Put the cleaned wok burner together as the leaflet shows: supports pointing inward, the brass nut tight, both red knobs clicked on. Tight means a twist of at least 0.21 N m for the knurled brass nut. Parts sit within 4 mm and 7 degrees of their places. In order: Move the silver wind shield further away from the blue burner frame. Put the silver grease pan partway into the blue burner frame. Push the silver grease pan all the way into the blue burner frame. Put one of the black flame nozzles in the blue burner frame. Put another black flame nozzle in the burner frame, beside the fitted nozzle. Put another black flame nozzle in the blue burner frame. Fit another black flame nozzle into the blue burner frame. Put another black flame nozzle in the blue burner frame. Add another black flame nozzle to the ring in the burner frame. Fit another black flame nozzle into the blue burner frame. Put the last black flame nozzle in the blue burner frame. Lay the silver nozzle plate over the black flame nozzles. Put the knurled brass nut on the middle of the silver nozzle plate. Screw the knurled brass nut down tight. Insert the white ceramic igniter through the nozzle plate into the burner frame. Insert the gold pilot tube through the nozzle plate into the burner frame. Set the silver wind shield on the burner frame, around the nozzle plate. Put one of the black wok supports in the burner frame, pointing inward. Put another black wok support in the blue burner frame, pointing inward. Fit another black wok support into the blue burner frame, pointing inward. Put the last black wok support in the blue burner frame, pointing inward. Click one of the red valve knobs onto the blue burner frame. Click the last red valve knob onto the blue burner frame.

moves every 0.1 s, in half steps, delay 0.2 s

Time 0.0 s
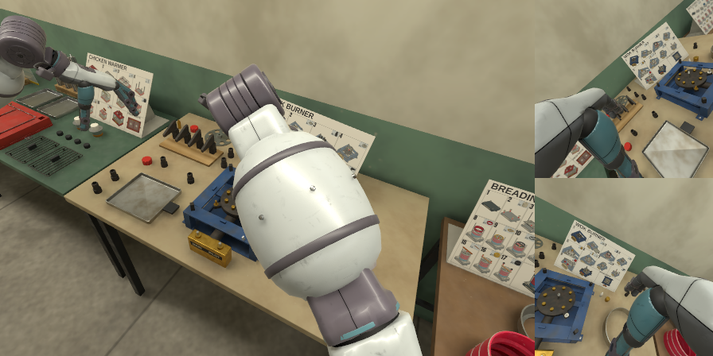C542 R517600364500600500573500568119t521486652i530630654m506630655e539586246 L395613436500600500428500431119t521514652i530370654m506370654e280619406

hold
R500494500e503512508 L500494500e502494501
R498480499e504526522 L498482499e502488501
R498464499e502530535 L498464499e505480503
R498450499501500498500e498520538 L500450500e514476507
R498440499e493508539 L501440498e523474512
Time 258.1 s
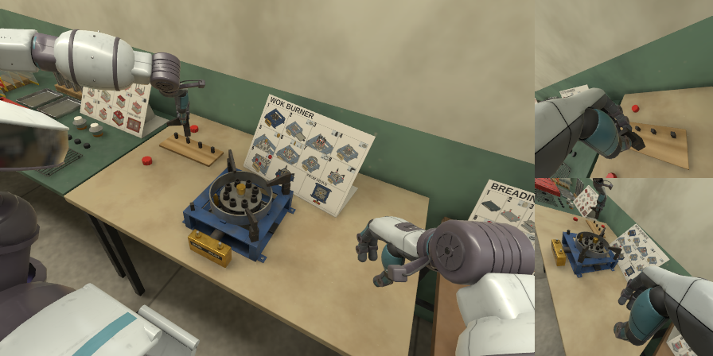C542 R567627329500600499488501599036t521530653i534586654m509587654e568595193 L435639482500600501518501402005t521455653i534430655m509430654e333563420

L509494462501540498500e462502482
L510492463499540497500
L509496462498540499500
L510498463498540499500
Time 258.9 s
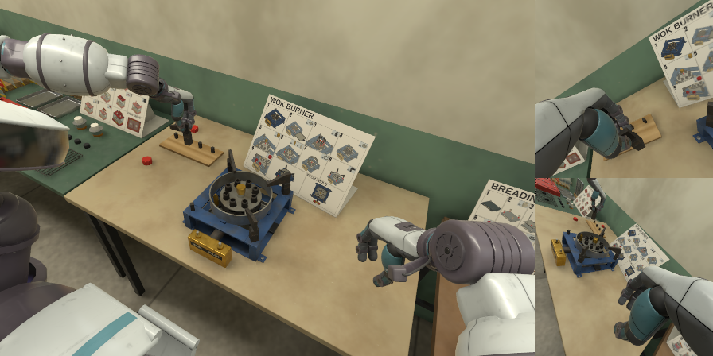C542 R567627329500600499488501599036t521530653i534586654m509587654e567595193 L439638467501600501462501407005t521455653i534430655m509430654e319566414

L510498463498538499500e479506489
L510500463498538499500e480506490
L510496463499540497500e480508490
L510500463498540499500e486508493
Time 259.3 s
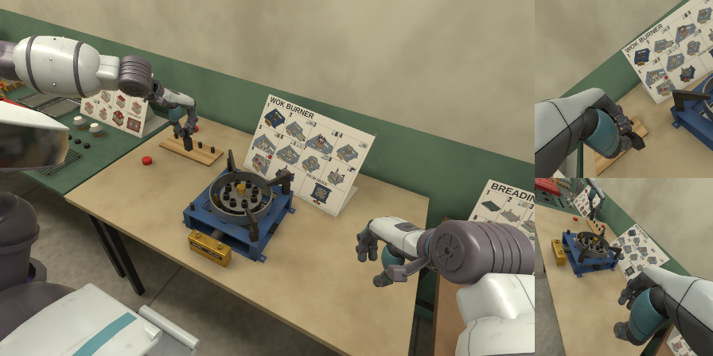C542 R567627329500600499488501599036t521530653i534586654m509587654e568595193 L442638459501600500438501421005t521455653i534431654m509430654e314567412

L510498463498540499500e488506494
L510500463498540499500e491506495
L510496463498540499500e493504496
L510498464498540499500e498502499
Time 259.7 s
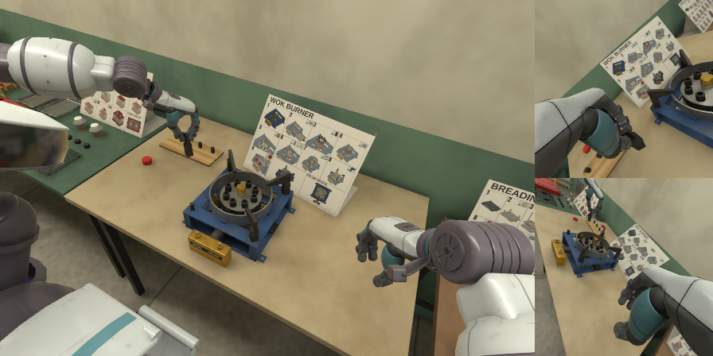C542 R567627329500600499488501599036t521530653i534586654m509587654e568595193 L444638452502600500419502442005t521455653i534431654m509430654e311568411

L510500463498540499500
L512498464498540499500
L510500463497540501500
L512498464497540501500
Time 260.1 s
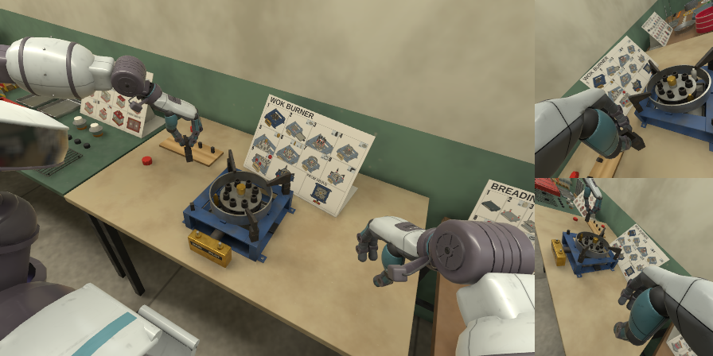C542 R567627329500600499488501599036t521530653i534586654m509587654e568594193 L446637444503600500406502467005t521455653i534431654m509430654e310569410

L510500463498540499500
L512498464498540499500
L510498463497540501500e519504512
L512498464497540501500e524502515
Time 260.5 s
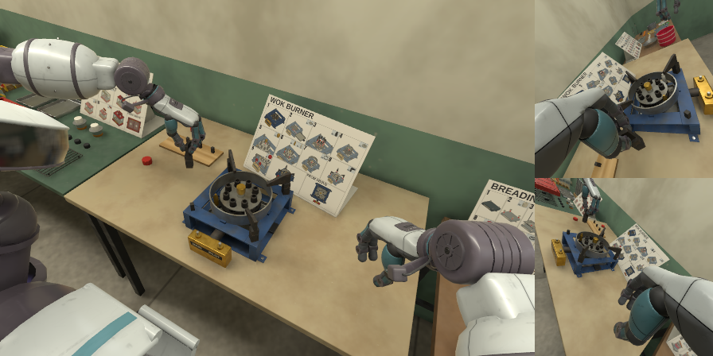C542 R567627329500600499488501599036t521530653i534586654m509587654e568595193 L448637437503600499400503494005t521455653i534431654m509430654e312571412

L512498464497540501500e526504516
L510498463497540501500e526508516
L511500461497540501500e529508517
L512500464498540499500e529510517
